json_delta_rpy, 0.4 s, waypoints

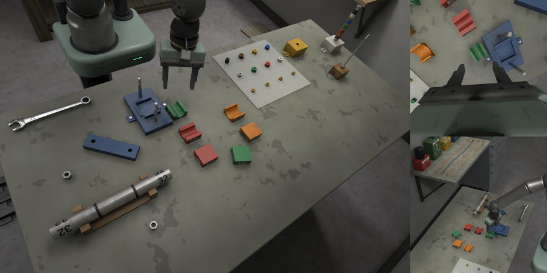R 445 106 104, 11 -8 -99, -42 -91 3, 66. Camera 861 -184 631, -37 41 -83, 54 82 17

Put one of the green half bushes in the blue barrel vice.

{"arm": {"position": {"x": 8.9, "y": 9.1, "z": -15.9}, "rotation": {"roll": -2.7, "pitch": -2.2, "yaw": -30.2}}}
